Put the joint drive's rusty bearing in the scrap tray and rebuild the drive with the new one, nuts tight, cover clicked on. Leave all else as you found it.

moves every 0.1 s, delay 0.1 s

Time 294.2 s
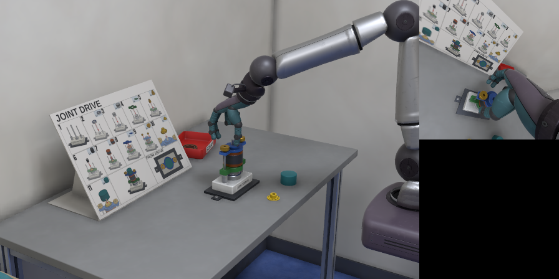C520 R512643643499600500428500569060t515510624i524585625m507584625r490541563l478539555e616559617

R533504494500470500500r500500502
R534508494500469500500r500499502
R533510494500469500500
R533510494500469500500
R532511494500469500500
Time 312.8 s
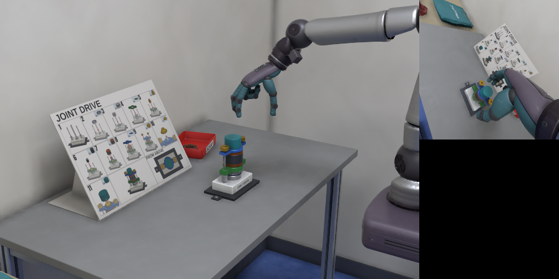C520 R531624644500600500400500496078t515501624i524593626m506593626r490540566l479539559e631557601

hold
hold
hold
hold
hold
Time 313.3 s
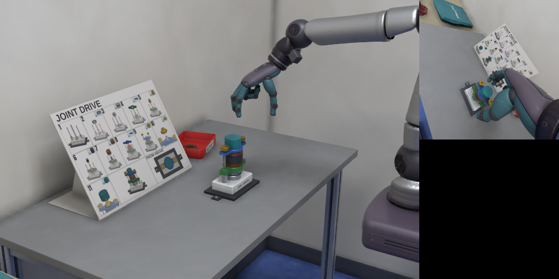C520 R531624644500600500400500496078t515501624i524593626m506593626r490540566l479539559e631557601

done
